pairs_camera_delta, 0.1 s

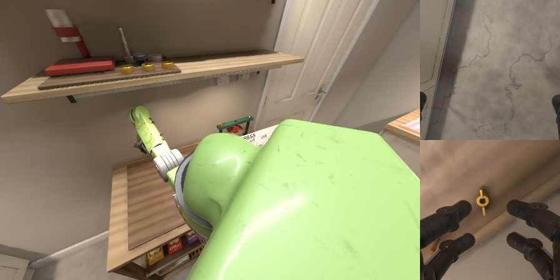R -351 63 830, -8 70 71, -97 -21 9, 32, tips 19 -24 147, 18 24 147, -18 25 147, -18 -24 147. L -544 763 43, -28 71 65, 74 -28 62, 126, tips 18 74 147, 18 -74 147, -18 -74 147, -18 74 147. Base. Head -71 41. Camera 1562, 0 -75 -66

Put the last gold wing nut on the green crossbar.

R: position x=+0 y=+22 z=+34 rotation rx=-3.7 ry=-0.6 rz=-5.7 grip=+1 index index_x=+0 index_y=+0 index_z=+0 middle middle_x=+0 middle_y=+0 middle_z=+0 ring ring_x=+0 ring_y=-1 ring_z=+0 | L: position x=+0 y=+0 z=+0 rotation rx=+0.0 ry=+0.0 rz=-0.1 | base forward=+0 left=+0 turn_left=+0.0
